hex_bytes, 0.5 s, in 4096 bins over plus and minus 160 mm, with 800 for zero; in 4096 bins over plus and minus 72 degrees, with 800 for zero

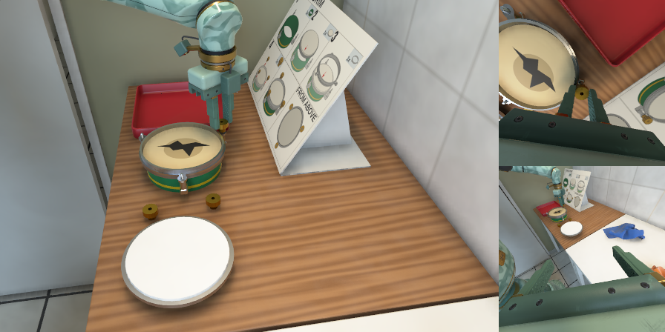R -210 228 -40, 36 47 81, 93 -11 -35, 110. L -56 422 692, 1 100 1, 73 -1 69, 24. Base. Camera 504, 0 62 79, 100 0 0

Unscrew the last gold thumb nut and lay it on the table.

8008008008008008000007FC7FF7C08037FB36EDC7800800800
